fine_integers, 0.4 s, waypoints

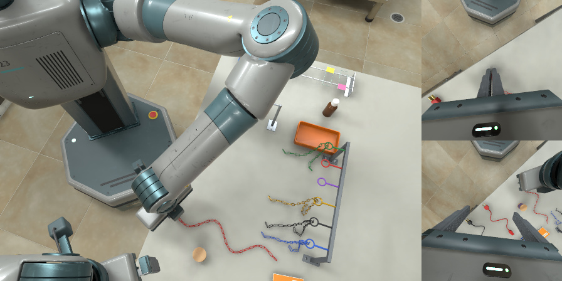R 640 63 177, 0 0 -100, 0 100 0, 128. L 518 186 13, 0 0 -100, -45 89 0, 5. Camera 678 240 797, -38 13 -92, 35 94 -1
63987,6329,17735,-17,-31393,31,12800,51822,18630,1317,7308,-30541,-19,468

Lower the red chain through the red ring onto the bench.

63987,6315,17737,-19,-31403,15,12800,53043,19735,3953,7310,-30543,-30,0
